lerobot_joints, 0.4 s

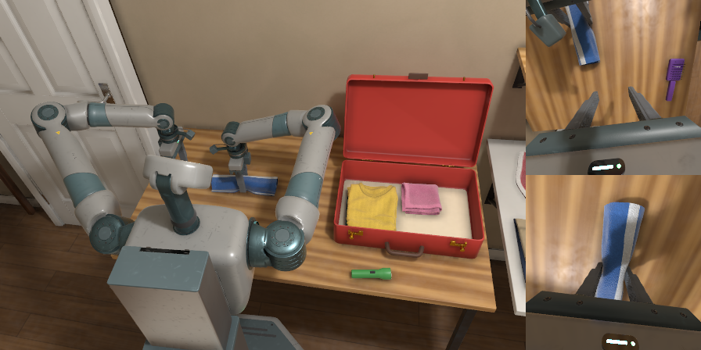R joints 99 13 -109 100 96 -72 -7, 561 6 780, 0 0 -100, 100 1 0, 50. L joints 122 43 -117 123 107 -75 -19, 494 209 912, 0 0 -100, -100 3 0, 70. Torso joints 574. Base. Camera -578 -393 2050, 67 19 -72, 15 -98 -11
{"right_j1.pos": 99.1, "right_j2.pos": 13.4, "right_j3.pos": -109.5, "right_j4.pos": 99.7, "right_j5.pos": 96.0, "right_j6.pos": -71.7, "right_j7.pos": -6.8, "right_grip.pos": 39, "left_j1.pos": 122.0, "left_j2.pos": 42.9, "left_j3.pos": -116.9, "left_j4.pos": 123.3, "left_j5.pos": 107.1, "left_j6.pos": -74.8, "left_j7.pos": -19.0, "left_grip.pos": 55, "t1.pos": 573.5, "forward.pos": 0.0, "left.pos": 0.0, "turn_left.pos": 0.0}

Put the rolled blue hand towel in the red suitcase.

{"right_j1.pos": 99.5, "right_j2.pos": 13.5, "right_j3.pos": -109.0, "right_j4.pos": 99.6, "right_j5.pos": 96.7, "right_j6.pos": -72.4, "right_j7.pos": -7.0, "right_grip.pos": 25, "left_j1.pos": 122.0, "left_j2.pos": 43.0, "left_j3.pos": -116.9, "left_j4.pos": 123.3, "left_j5.pos": 107.1, "left_j6.pos": -74.8, "left_j7.pos": -19.1, "left_grip.pos": 55, "t1.pos": 573.5, "forward.pos": 0.0, "left.pos": 0.0, "turn_left.pos": 0.0}
